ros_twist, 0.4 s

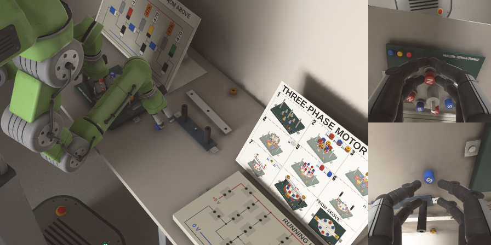R 426 -206 824, 27 -11 -96, 36 93 -1, 27, tips 18 -21 147, 18 21 147, -18 21 147, -18 -21 146. L 354 13 862, -2 1 -100, 13 99 0, 0, tips 18 5 146, 18 -8 146, -18 -15 147, -18 17 146. Base. Camera -352 -910 2005, 52 41 -75, 62 -78 0

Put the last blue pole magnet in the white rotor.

right_twist: {linear: {x: 0.000, y: 0.001, z: -0.035}, angular: {x: 0.01, y: 0.00, z: -0.01}}
right_gripper: {position: 0.027}
right_thumb: {thumb_x: 0.000, thumb_y: 0.000, thumb_z: 0.000}
right_index: {index_x: 0.000, index_y: 0.000, index_z: 0.000}
right_middle: {middle_x: 0.000, middle_y: 0.000, middle_z: 0.000}
right_ring: {ring_x: 0.000, ring_y: 0.000, ring_z: 0.000}
left_twist: {linear: {x: 0.001, y: 0.000, z: -0.024}, angular: {x: 0.00, y: 0.00, z: 0.00}}
left_gripper: {position: 0.000}
left_thumb: {thumb_x: 0.000, thumb_y: 0.000, thumb_z: 0.000}
left_index: {index_x: 0.000, index_y: 0.000, index_z: 0.000}
left_middle: {middle_x: 0.000, middle_y: 0.000, middle_z: 0.000}
left_ring: {ring_x: 0.000, ring_y: 0.000, ring_z: 0.000}
cmd_vel: {linear: {x: 0.000, y: 0.000}, angular: {z: 0.000}}
